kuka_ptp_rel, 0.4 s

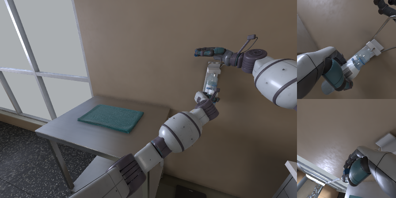R joints 108 22 -62 50 138 -40 26, 1005 15 485, -14 99 0, 99 14 0, 21, tips 22 36 153, 30 76 154, 6 80 154. L joints 77 2 -41 72 -18 -52 134, 1035 -104 219, 76 -61 -22, -62 -78 4, 52, tips 21 -20 153, 30 -92 154, 7 -93 154. Torso joints 473. Camera 207 30 565, 85 30 -44, 33 -94 0

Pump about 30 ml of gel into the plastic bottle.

R: PTP_REL {A1 -0.49, A2 0.72, A3 -0.37, A4 2.44, A5 -0.56, A6 1.50, A7 1.11}
R: GRIP(5.6)
L: PTP_REL {A1 2.58, A2 -0.88, A3 1.08, A4 -4.07, A5 1.27, A6 1.89, A7 -1.17}
L: GRIP(37.9)
